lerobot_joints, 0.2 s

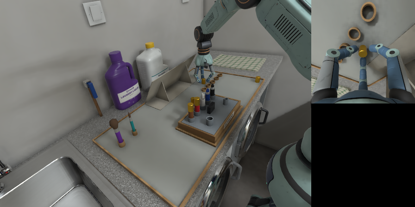R joints 32 42 77 4 56 -41, 496 -318 40, -1 0 -100, 99 11 -1, 33, tips 0 -24 147, 22 12 146, -22 13 147. Torso joints 296. Base. Camera 96 469 475, 61 -58 -55, -75 -65 -15
{"j1.pos": 32.1, "j2.pos": 42.0, "j3.pos": 77.3, "j4.pos": 3.9, "j5.pos": 55.7, "j6.pos": -40.7, "grip.pos": 24, "thumb_x.pos": 0.0, "thumb_y.pos": -23.7, "thumb_z.pos": 146.5, "index_x.pos": 22.1, "index_y.pos": 12.2, "index_z.pos": 146.1, "middle_x.pos": -21.9, "middle_y.pos": 12.6, "middle_z.pos": 146.6, "t1.pos": 295.7, "forward.pos": 0.0, "left.pos": 0.0, "turn_left.pos": 0.0}

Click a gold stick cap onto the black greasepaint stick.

{"j1.pos": 32.1, "j2.pos": 42.8, "j3.pos": 77.6, "j4.pos": 4.0, "j5.pos": 54.6, "j6.pos": -40.7, "grip.pos": 18, "thumb_x.pos": 0.0, "thumb_y.pos": -18.7, "thumb_z.pos": 146.5, "index_x.pos": 18.9, "index_y.pos": 10.7, "index_z.pos": 146.1, "middle_x.pos": -17.9, "middle_y.pos": 10.6, "middle_z.pos": 146.6, "t1.pos": 295.7, "forward.pos": 0.0, "left.pos": 0.0, "turn_left.pos": 0.0}
